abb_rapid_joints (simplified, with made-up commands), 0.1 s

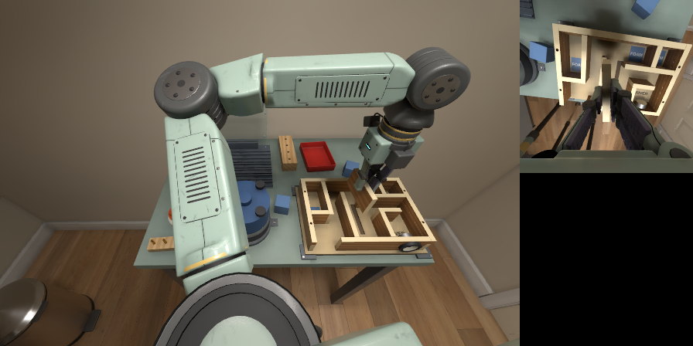R joints -8 110 75 115 65 95 -105, 465 -331 163, 0 1 -100, -10 -99 -1, 11. Torso joints 616. Base. Head -14 49. Camera 232 -19 543, 64 -16 -75, -24 -97 0
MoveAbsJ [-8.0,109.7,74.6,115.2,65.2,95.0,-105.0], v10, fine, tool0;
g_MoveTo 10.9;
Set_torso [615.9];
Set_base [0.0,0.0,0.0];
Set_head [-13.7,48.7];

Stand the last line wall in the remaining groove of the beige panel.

MoveAbsJ [-3.7,107.6,77.9,115.3,68.6,92.8,-102.2], v300, fine, tool0;
g_MoveTo 0.0;
Set_base [-0.2,0.0,0.0];
